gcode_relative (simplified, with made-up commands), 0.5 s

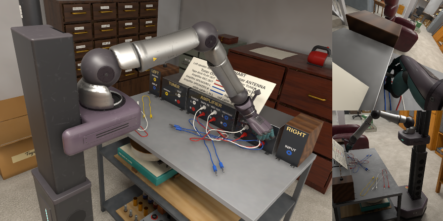R 701 -260 65, 33 -1 -94, -2 -100 0, 1, tips 13 35 105, 19 58 108, 7 45 63, -10 43 56, -22 42 51. Base. Camera -329 -665 697, 63 63 -46, 73 -68 6

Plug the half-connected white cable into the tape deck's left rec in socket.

G91 G1 X-21.5 Y0.3 Z2.0 A0.1 B2.4 C1.5 S4.0
M100 (thumb) 0.5 -1.1 0.3
M100 (index) -0.3 2.7 -0.6
M100 (base) 0.1 0.1 0.0
